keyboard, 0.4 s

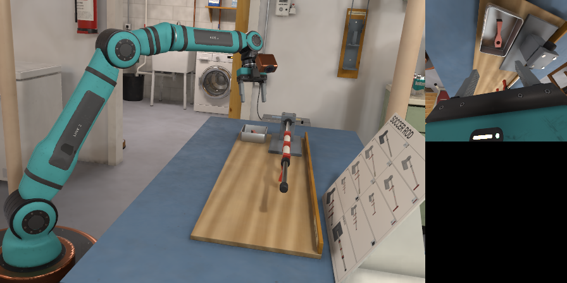R 179 289 1585, 13 93 -35, 94 0 33, 80. Camera 1264, 2 29 96, 100 -6 0

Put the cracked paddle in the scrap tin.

esc
